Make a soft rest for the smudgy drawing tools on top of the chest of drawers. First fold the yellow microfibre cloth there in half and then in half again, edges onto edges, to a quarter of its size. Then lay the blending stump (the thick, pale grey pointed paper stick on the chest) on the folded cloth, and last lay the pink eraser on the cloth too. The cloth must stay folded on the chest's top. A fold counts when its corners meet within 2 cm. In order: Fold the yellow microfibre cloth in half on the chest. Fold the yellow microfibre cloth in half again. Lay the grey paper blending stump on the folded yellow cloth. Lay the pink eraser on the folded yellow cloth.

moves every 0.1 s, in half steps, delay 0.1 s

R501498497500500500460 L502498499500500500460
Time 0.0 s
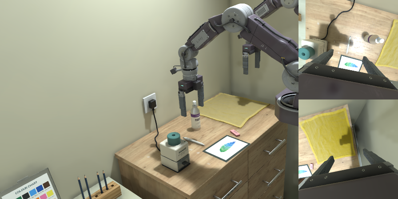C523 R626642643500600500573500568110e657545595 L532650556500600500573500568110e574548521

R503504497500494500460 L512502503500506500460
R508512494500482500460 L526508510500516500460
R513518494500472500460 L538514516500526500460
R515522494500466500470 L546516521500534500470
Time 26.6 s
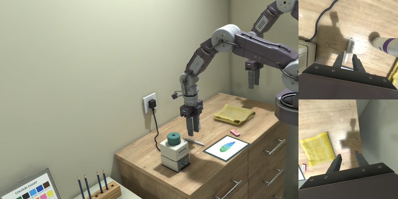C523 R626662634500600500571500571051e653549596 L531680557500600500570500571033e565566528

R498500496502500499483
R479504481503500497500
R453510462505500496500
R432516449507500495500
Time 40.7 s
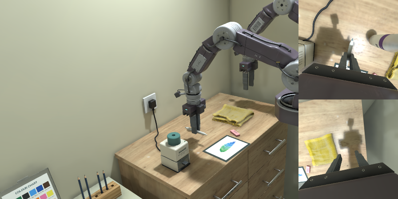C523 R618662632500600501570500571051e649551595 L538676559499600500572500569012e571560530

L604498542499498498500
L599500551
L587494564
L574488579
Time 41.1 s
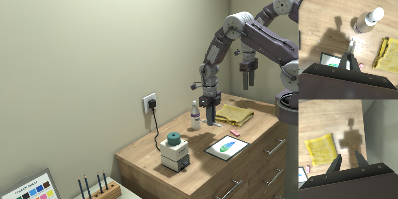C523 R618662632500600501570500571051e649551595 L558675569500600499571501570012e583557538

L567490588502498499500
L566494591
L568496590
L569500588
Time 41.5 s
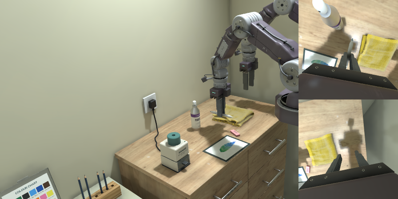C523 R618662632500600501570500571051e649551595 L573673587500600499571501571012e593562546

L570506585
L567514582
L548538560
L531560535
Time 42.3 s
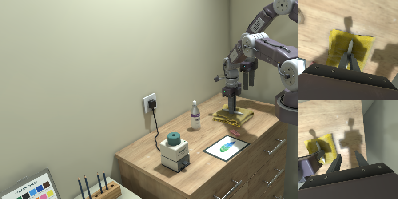C523 R618662632500600501570500571051e649551595 L590686609500600500571500571012e601584556

hold
hold
hold
hold
L498498496
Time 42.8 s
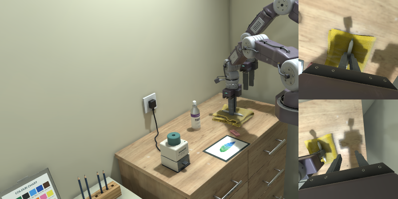C523 R618662632500600501570500571051e649551595 L590687609500600500571500571012e602585556

L498498495
hold
hold
hold
L499500498500500500515
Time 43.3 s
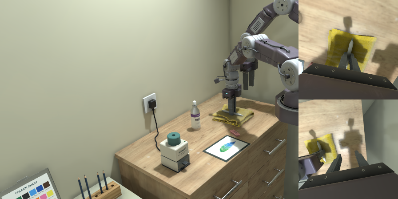C523 R618662632500600500570500571051e649551595 L590687608500600500571500571012e601584556

hold
L501498497
hold
hold
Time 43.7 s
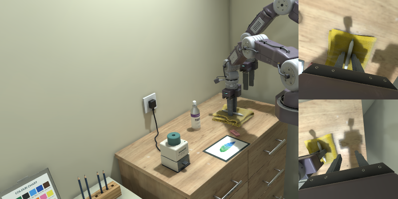C523 R618662632500600501570500571051e649551595 L590687609500600500571500571027e601585556

hold
L501468497500500500515
L499440492
L494436467500508500500
L488452438500518500500
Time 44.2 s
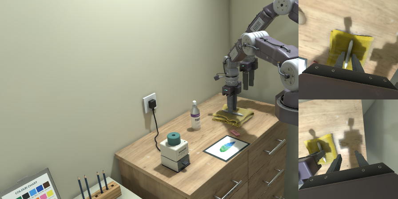C523 R618662633500600500570500571051e649551595 L589679608500600500571500570027e601575554

L484476413500526500500
L480500400500530500500
L480512395498532501500
L481514397497532499500
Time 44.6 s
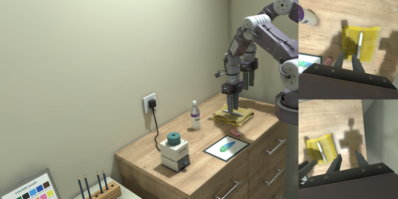C523 R618662632500600500570500571051e649551595 L586676592500600501582500557042e599562548

L483514402497530499500
L486512412498526501500
L488510429498520501500
L492506447498516501500
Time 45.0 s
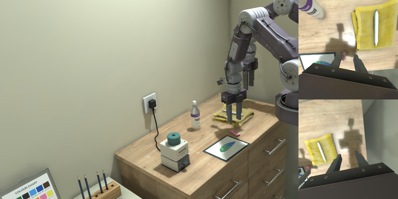C523 R618662632500600500570500571051e649551595 L582679570500600500593500536042e593554542

L496502471
L500500489
L499500498500500500500
hold
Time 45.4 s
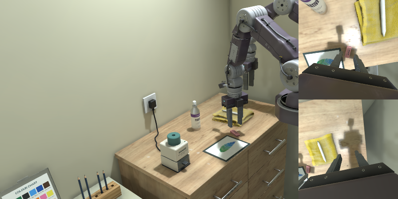C523 R618662632500600501570500571051e649551595 L581680565500600500595500531042e592554541

hold
L501518497
L501536497
L501542497
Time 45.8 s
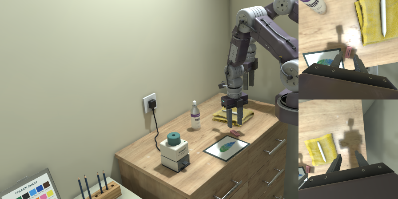C523 R618662632500600501570500571051e649551595 L581683565500600500595500531042e591557543

L499540498
L501534497
L501524497
L501512497
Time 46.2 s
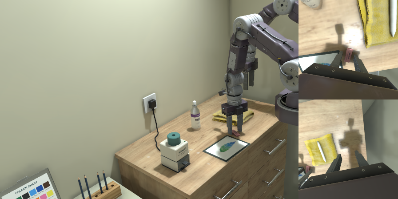C523 R618662632500600501570500571051e649551595 L581691565500600500595500531042e590563545

hold
hold
hold
L501502497500500500474
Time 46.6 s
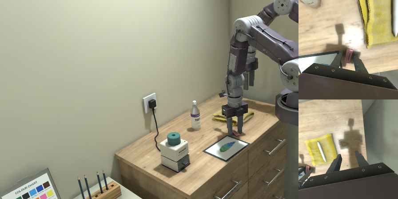C523 R618662632500600501570500571051e649551595 L581691565500600500595500531042e590563546

hold
hold
hold
hold
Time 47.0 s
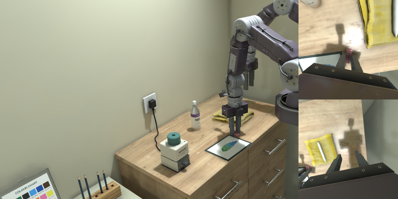C523 R618662632500600501570500571051e649551595 L581691565499600500595501531020e590563546

hold
L502502499501500497495
hold
hold
L501502497500500500500
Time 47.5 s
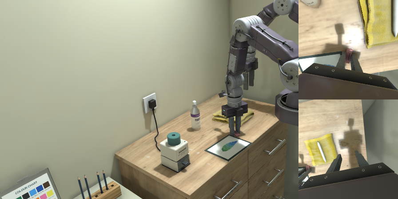C523 R618662632500600501570500571051e649551595 L581691565500600500595500531020e590563546

hold
hold
hold
L501470497
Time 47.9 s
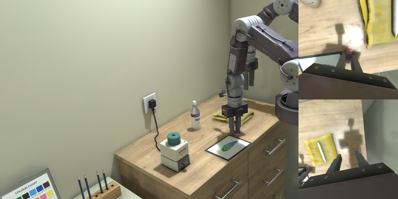C523 R618662632500600501570500571051e649551595 L581691565500600500595500531020e590563546

L501440502
L498420521500492500500
L494420542500484500500
L489446570500476500500
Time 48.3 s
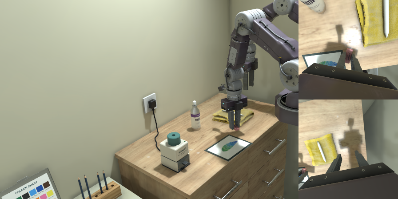C523 R618662632500600501570500571051e649551595 L581679568500600500594500535020e593553541

L485478594500468500500
L481494607500464500500
L481498607502464499500
L484504603503466501500
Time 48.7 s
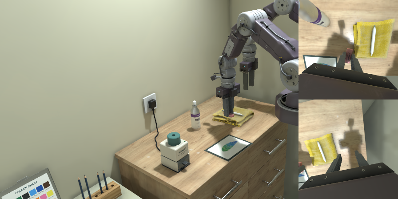C523 R618662632500600501570500571051e649551595 L577674588500600499583500556020e593563547

L485516596503468501500
L490540568503480501500
L494560536503490501500
L498558516
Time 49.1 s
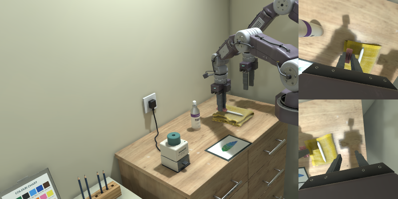C523 R618662632500600501570500571051e649551595 L575680605500600499571501570020e593583553

L499542507
L500522500
hold
hold
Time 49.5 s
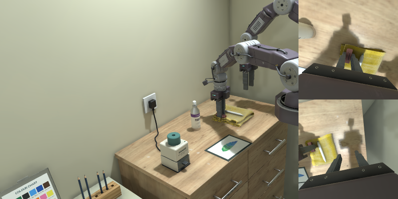C523 R618662632500600501570500571051e649551595 L574687607500600500570500571020e593589554

hold
L499502498500500500516
hold
L501500497
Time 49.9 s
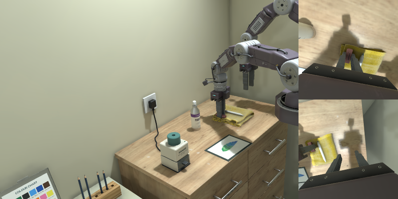C523 R618662632500600501570500571051e649551595 L574688607500600500570500571031e593589554

hold
hold
hold
L501470497
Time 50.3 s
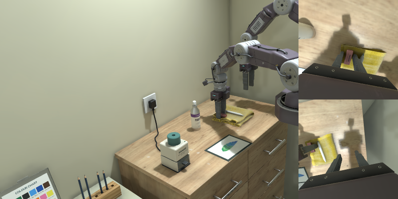C523 R618662632500600501570500571051e649551595 L574688607500600500570500571036e593589554

L500440496
L494418481
L488414462
L483422446
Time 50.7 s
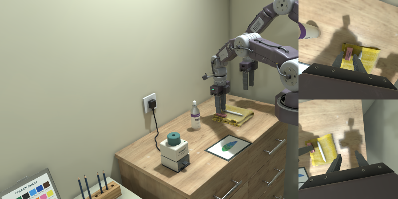C523 R618662633500600500570500571051e649551595 L573675605500600500570500571036e593573551

L481436441
L482452449
L488466462
L493482479
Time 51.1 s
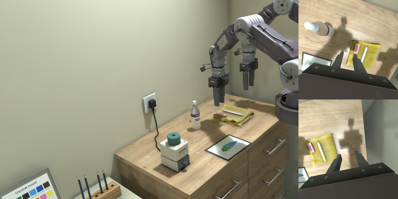C523 R618662632500600500570500571051e649551595 L570664595500600501570500571036e592561545

hold
L500498496
hold
L501498497
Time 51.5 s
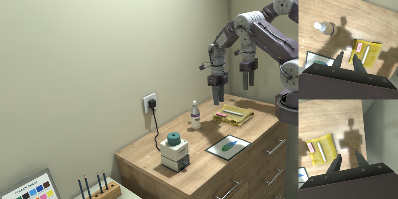C523 R618662632500600500570500571051e649551595 L569662593500600500571500571036e591559544

hold
hold
hold
hold
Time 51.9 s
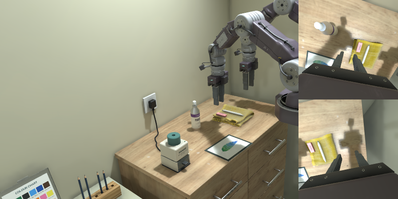C523 R618662632500600501570500571051e649551595 L569661593500600500570500571036e591559544

hold
hold
hold
hold
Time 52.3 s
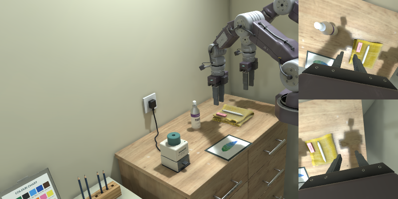C523 R618662632500600501570500571051e649551595 L569661593500600500570500571036e591559544

done
